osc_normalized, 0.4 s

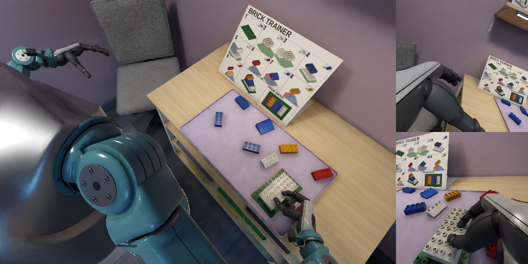R 230 -554 41, 33 66 -67, 90 -44 0, 10, tips 21 29 124, 16 65 125, 7 43 74. L 385 233 220, 5 -91 -41, -100 -2 -8, 96, tips 15 12 123, 21 -106 124, 4 -106 125. Base. Camera 22 -382 748, 41 24 -88, 41 -91 -5

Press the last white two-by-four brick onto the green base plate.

[0.020, -0.023, 0.078, 0.015, -0.014, 0.003, 0.64, -0.026, -0.011, 0.000, -0.014, 0.005, -0.001, 0.000, 0.000, 0.000, 0.000, 0.000, 0.000, 0.000, 0.000, 0.000, -1.00, 0.000, 0.000, 0.000, 0.000, 0.000, 0.000, 0.000, 0.000, 0.000, 0.000, 0.000, 0.000]
